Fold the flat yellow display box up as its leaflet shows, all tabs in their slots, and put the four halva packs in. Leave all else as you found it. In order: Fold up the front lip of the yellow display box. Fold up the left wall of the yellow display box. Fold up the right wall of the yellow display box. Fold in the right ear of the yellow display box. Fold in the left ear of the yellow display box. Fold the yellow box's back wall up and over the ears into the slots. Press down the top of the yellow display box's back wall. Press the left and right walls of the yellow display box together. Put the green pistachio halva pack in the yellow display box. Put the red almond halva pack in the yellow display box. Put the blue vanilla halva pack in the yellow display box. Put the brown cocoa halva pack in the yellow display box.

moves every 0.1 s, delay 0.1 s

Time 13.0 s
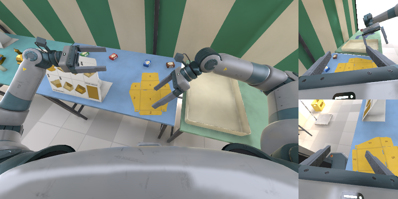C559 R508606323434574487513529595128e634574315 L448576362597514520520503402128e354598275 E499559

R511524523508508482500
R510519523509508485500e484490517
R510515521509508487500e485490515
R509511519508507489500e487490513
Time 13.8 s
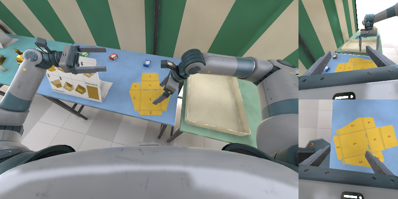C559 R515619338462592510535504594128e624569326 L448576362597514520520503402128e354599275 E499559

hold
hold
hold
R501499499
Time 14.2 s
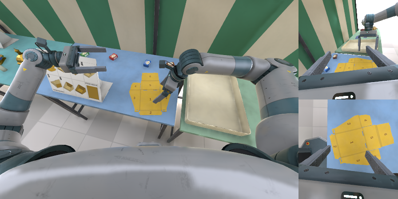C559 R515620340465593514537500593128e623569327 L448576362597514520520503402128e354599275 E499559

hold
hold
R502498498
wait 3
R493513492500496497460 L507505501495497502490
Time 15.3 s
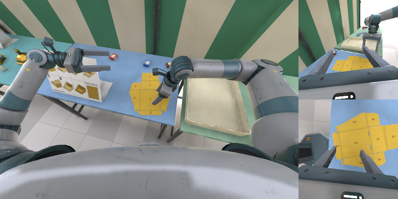C559 R511629336471595509529500596073e617572330 L453580363595521524525494403099e353596275 E499559

R481537480498489491460 L519517504486492506490
R487526486499492494460 L519517504486492506500
R494513492499496497482 L519517504486493506490
L519517504486493506500
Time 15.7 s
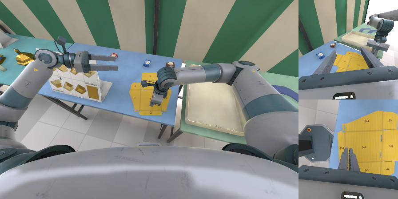C559 R505640330479598504518500598000e604578335 L459586365591532528535480409079e352592279 E499559

L520517504486492506490
L520518504486492506500
L519518504486492506490
L520520503484492506500
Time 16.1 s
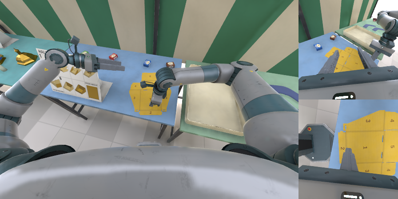C559 R505641330480598503518500598000e602578336 L465593366586543529545467417059e354590285 E499559

L522521504483491507491
L525524504481490508500
L527525504481490509490
L527526503481490508500
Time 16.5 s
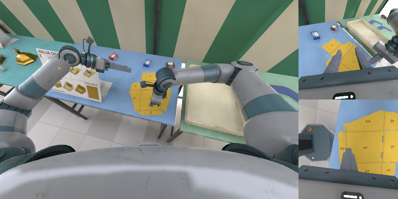C559 R505641330480598503518500598000e602578336 L473601368579555527556455430040e359590294 E499559

L526525502482490508490
L524524502483491507500
L522524501485492507490
L521523500486492506500
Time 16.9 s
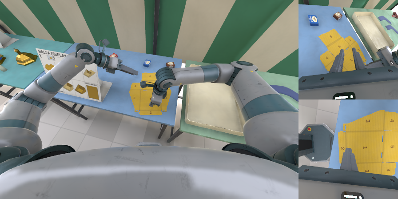C559 R504641330480598503518500598000e602578336 L482610369570567522567448447020e369592305 E499559

L521522499487493506490
L519520499489494505500
L518520498491495504490
L516519498492496503500
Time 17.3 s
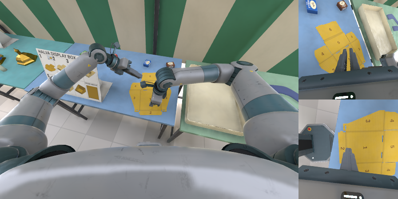C559 R504641330480598503518500598000e602578336 L488618369564575517574445461000e377594313 E499559

L516518497493496503500
L514517496495497503500
L513517496497498502500
L514520494498499501500
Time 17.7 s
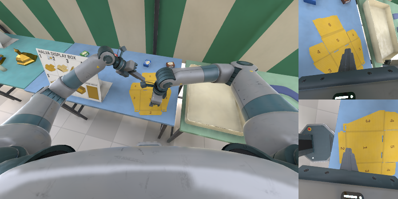C559 R504641330480598503518500598000e602578336 L493624369561578514578445469000e384597316 E499559

L516524492
L519531490
L521534489
L516526491
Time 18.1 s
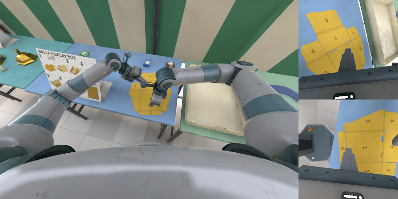C559 R504641330480598503518500598000e602578336 L499633366560579513578445470000e388602316 E499559

hold
hold
hold
hold
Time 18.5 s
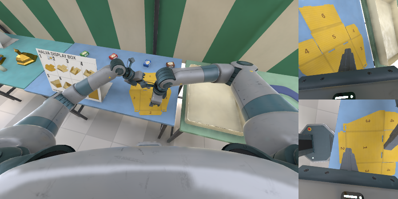C559 R504641330480598503518500598000e602578336 L502638365560579513578445470000e390606314 E499559

hold
hold
hold
L500498499
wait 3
R499507498501499496530 L501512498
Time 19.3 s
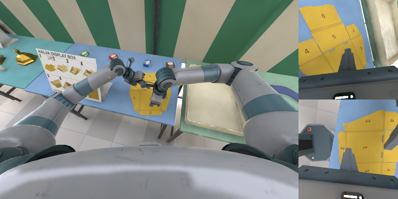C559 R504641330480598503518500598000e602578336 L502638365560579513578445470000e390606314 E499559

R498515497501498492540 L502524498
R497521496501497488540 L503534497
R497523497501497487540 L502534499
R497523497501497487535 L501529498
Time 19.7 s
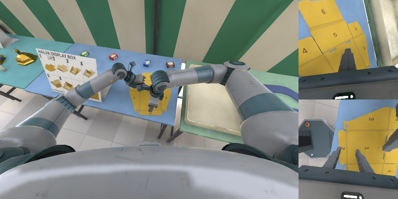C559 R504646329489599504515498599069e596579337 L503646364560579513578445470000e391609312 E499559

R497522497500498488500 L501521499
R498518497500498491500 L501516498
R499515499 L501513499
R501512499 L501509499
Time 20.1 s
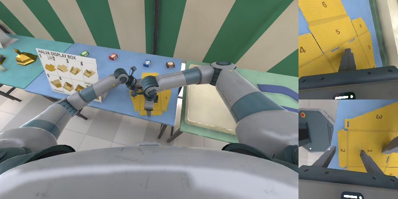C559 R503653328502600503512496599090e586582340 L503654364560579513578445470000e392612309 E499559

R501511500
R501507500
hold
hold
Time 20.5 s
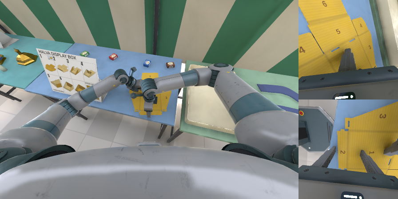C559 R503657329502600503511496599090e584584340 L503655365561578513578445470000e392613309 E499559

R501499502502501500500 L501508499
R500498505504501500500 L501510499
R500498508
R500499509
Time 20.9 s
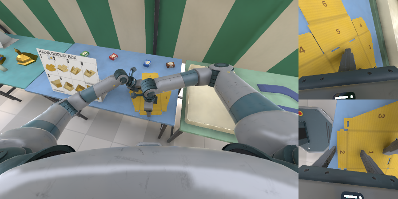C559 R503656330502600505512494599090e585584340 L503655365561578513577444470000e392613309 E499559

R501499508
R501499506501500501500 L501510499
R500498506502498507500
R499497506503495513500
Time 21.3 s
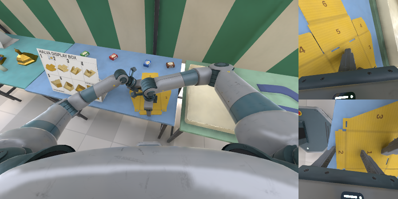C559 R503656331502600505511494599092e585583341 L503655365561578513577444470000e392613310 E499559

R498496506503491516500
R497496506503489516500
R496495505506487514500
R495494504509488512500
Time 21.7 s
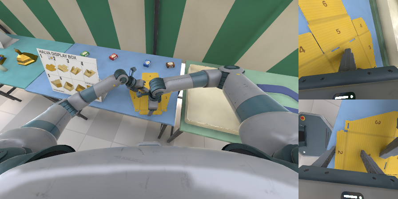C559 R501656332484599506502494600092e595584337 L503655365561578513577444470000e392613310 E499559

R496492504513491512500e525501489
R498490504514494514500
R500487504512496516500
R501486505509496517500
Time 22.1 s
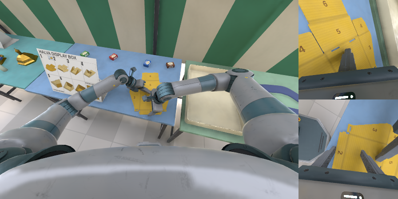C559 R500654331468594516493481598092e604586333 L503655366561578513577444470000e392613310 E499559

R502485506505497516500
R502485508503498515500
R502487507501500514500
R502490508499501513500
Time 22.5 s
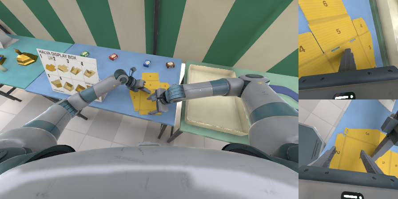C559 R501649333451585519494475597090e617587325 L503655365561578513577444470000e392613309 E499559

R502496511493502511500
R502502513487502509500
R501508513483501507500e507484503
R501511513483501505500e501484507
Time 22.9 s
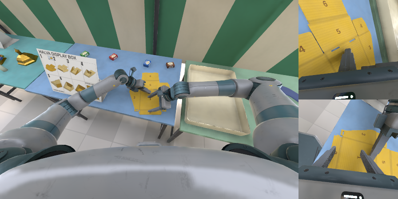C559 R501648337441580513499484599090e624585320 L503655365561578513577444470000e392613309 E499559

R501513511485500503500
R500513508489500502500
R500513504493500501500
R500513502
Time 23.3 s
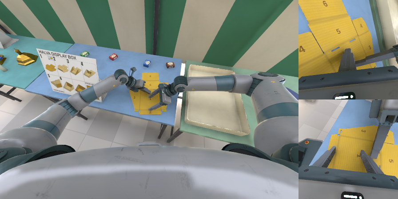C559 R501653340438579499499500600090e624581322 L503655365561578513577444470000e392613309 E499559

R500511499
R500510498
R501510497
hold
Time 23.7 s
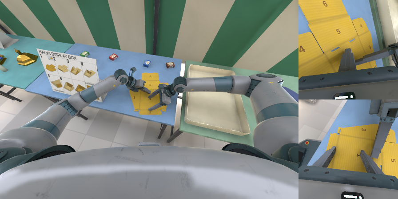C559 R501655341437578499500501600090e623582322 L503655366561578514578445470000e392613310 E499559

hold
R501496497499501497500
R501484495499501494500
R500482490499503488500
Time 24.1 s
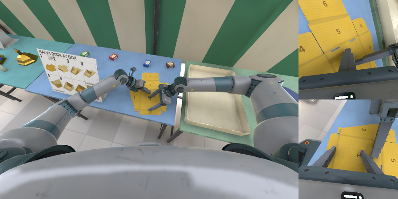C559 R502655340438579499500501600090e624582322 L503655365561578513577444470000e392613309 E499559

R500485487501504483500e475483525
R500494485501505479500e465487529
R501499485502506477500e457489531
R502501486502506477500
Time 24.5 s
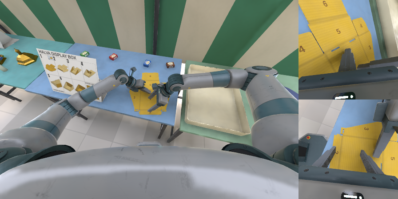C559 R502650336455589502505500600090e617578328 L503655365561578513577444470000e392613309 E499559

R502501486502505478500
R502501486502505478500
R502502486502505479500
R502505490501504481500
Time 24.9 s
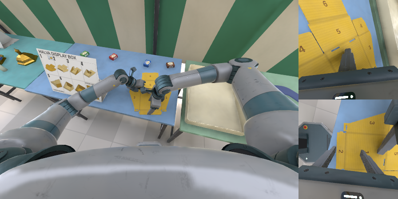C559 R502651330483598507512495599090e597575340 L503655365561578513577444470000e392613309 E499559

R501509495501503484500
R501513499500502487500
R501515501499501490500
R501511501499500493500
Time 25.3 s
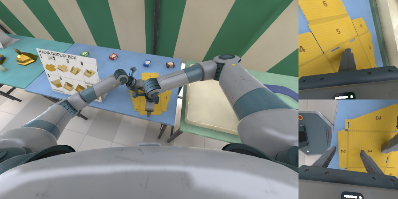C559 R502654329498600508513493599090e586575343 L503655365561578513577444470000e392613309 E499559

R501506501
hold
R501500500
hold
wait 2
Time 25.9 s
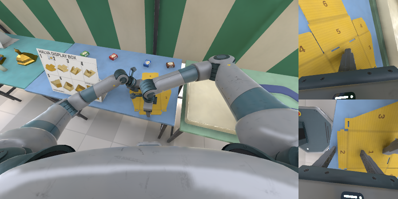C559 R502656330503600507513493599090e582576344 L503655365561578513577444470000e392613309 E499559

hold
R501500500
R501501501
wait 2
R501500503
R501500505
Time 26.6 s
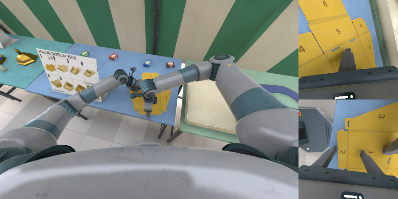C559 R502656330503600506513494599090e582576344 L503655365561578513577444470000e392613309 E499559

R501501508
R500501509
R500501508
R500500507501500501500
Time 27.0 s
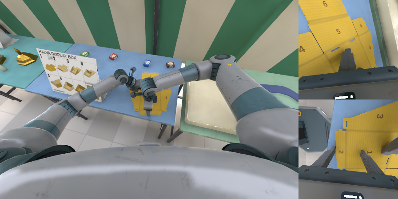C559 R502656331503600505512494599092e583575344 L503655365561578513577444470000e392613309 E499559

R500499507502499507500
R499498507503496513500
R498497507504492517500e539500489
R497496507504489516500
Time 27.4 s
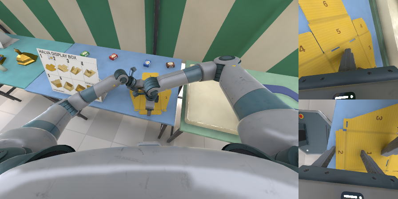C559 R502656332494600505509495599092e587576343 L503655366561578514577444470000e392613310 E499559

R495495506507487514500
R494494505510488512500
R496493505513491512500
R498490505514494514500
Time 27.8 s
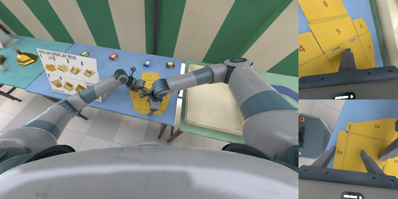C559 R500655332475596511495488599093e600577338 L503655366561578514577444470000e392613310 E499559

R499488505513496516500
R501486506510497517500
R501485507507497516500
R502486508504498515500
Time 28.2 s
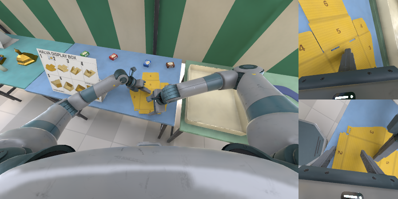C559 R500652332459589519494477597092e609580333 L503655366561578514577444470000e392613310 E499559

R502487511502500514500
R503489514501502512500
R503495517495502511500e521491488
R503503519489502509500e514484496
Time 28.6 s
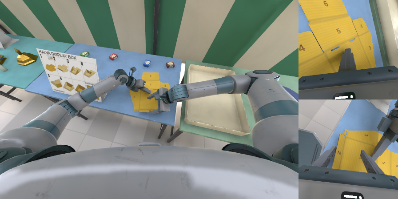C559 R500648334445582518498477597092e620581325 L503655366561578514578445470000e392613310 E499559

R502509520486502507500
R501513519486501504500
R501514515488501502500
R500514511490501501500
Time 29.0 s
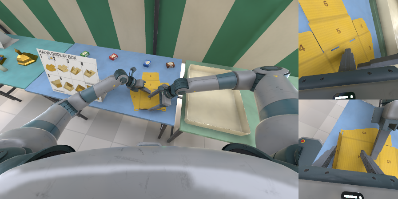C559 R501651339439579504500495600091e623575325 L503655366561578514577445470000e392613309 E499559

R500513507
R500514504498500500500
R500513501
R500511499
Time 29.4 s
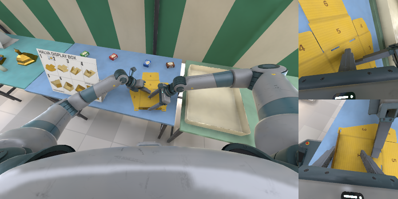C559 R501655341438579499501502600091e622574327 L503655366561578514577445470000e392613309 E499559

R500512499
hold
L501510496498500501500
R500510499497500499500
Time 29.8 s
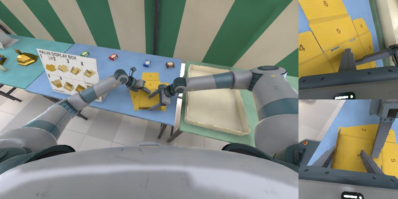C559 R501655341438578502501499600091e622576326 L503655366561578514578445469000e392613310 E499559

hold
hold
L500494497498501502500
R500510499 L497480498498500503500
L490476496496496506500e496483514
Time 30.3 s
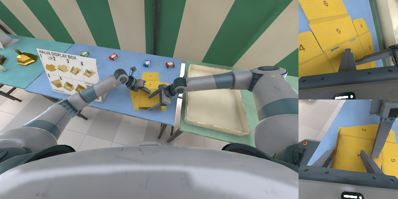C559 R501655341437578502501499600090e622576326 L503654366560579513578445470000e392613310 E499559

Re494498505 L481479494495491509500
L474491490494487512500
L471499489493485514500
L470504488493484514500
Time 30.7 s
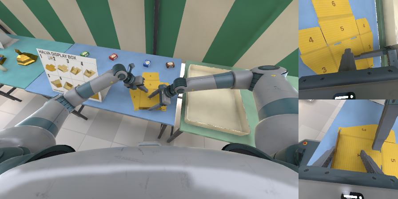C559 R501655341437578502501499600090e622575326 L496648363550585515586453482000e390608313 E499559

L470505488493484514500
L469505487493484514500
L470504486492484515500
L470504486492484515500
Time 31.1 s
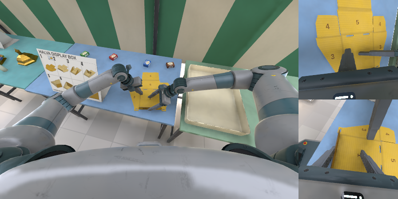C559 R501655341437578502501499600090e622575326 L486650359532593515594467503000e389606314 E499559

L470504486492485515500
L470504486493485514500
L470503485493484514500
L470503485493484514500e501490509
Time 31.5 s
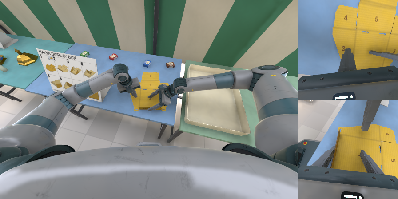C559 R501655341437578502501499600090e622575326 L474651353511599511596486525000e390605316 E499559

L471503485493484514500e499483513
L475506488494487512500e499483512
L482509491494490509500e500488509
L490513494e500491506
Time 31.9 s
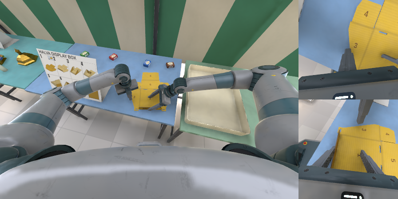C559 R501655341437578502501499600090e622575326 L467653349497600505592501540000e390601319 E499559

L496515497497497502500e500495504
L500512499e501499501
L501506500499500500500
hold
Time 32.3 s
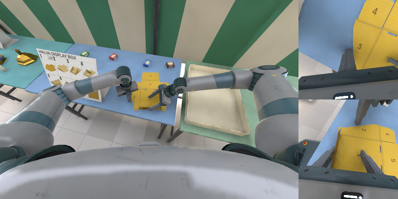C559 R501655341437578502501499600090e622575326 L465657348494600501590505544000e389599320 E499559

hold
hold
L505501500e503498504
L508499500e505495507
L511499500e506493509
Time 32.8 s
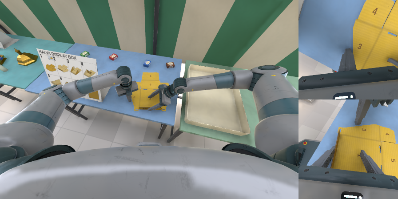C559 R501655341437578502501499600090e622575326 L466657349494600501590505543000e390598321 E499559

L510499499e505492509
hold
L507499499499500498500
L506498499493501495500
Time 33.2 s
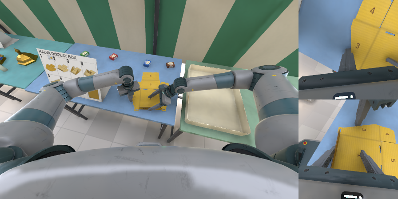C559 R502655341437578502501499600090e623575326 L467657348492600501590506543000e392596324 E499559

L506497499487502492500
L506497500483505490500
L506497501483509488500
L506497501488512485500
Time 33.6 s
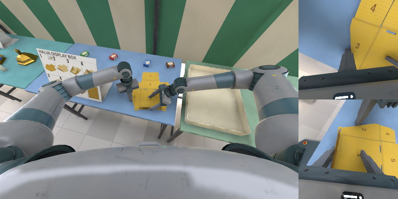C559 R502655341438578502501498600091e623575326 L467656348499599486592507539000e391595324 E499559

L505496502493513483500
L504495501498511481500
L504493501501508480500
L504491500505505481500
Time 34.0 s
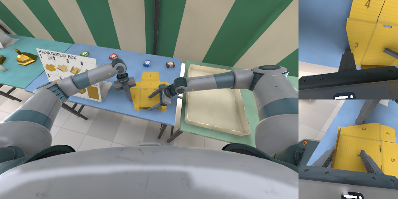C559 R502655341438578502501498600091e623575326 L468656349514596477596493526000e387594321 E499559

L506488500508503483500e477507476
L508486500511503485500e480507477
L511485500512503486500
L515487500513504486500
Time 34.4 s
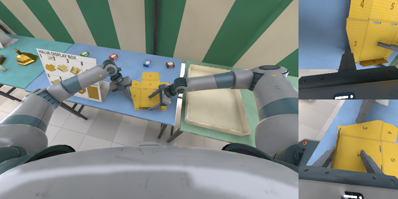C559 R502655341438578502501498600090e623575326 L469652349531594484594473521000e379596313 E499559

L518490500513504485500
L522494500513505487500
L524498499512505490500
L524501500511504493500
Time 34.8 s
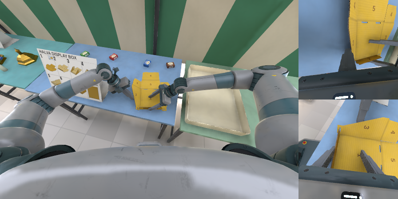C559 R502655342438578502502498600091e623575326 L473649349544590497590457511000e373598307 E499559

L522501500510504495500
L519501500510503496500
L517501499509502496500
L515501499506502497500
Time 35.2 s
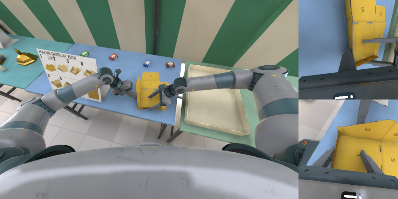C559 R502655342438578502502498600090e623575326 L480649349549587507587451501000e374602304 E499559

L513501499504502498500
hold
hold
hold
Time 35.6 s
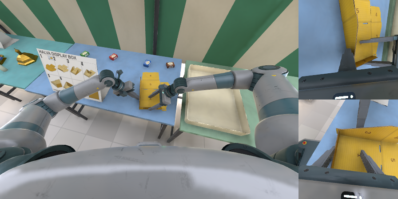C559 R502655342438578502502498600090e623575326 L482649349550586510587450498000e374603304 E499559

L504502499
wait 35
L494500499500500502500
R499509497 L486495499500500503500
R499504495 L485482499500500503500
R499496494 L491469500501501502500
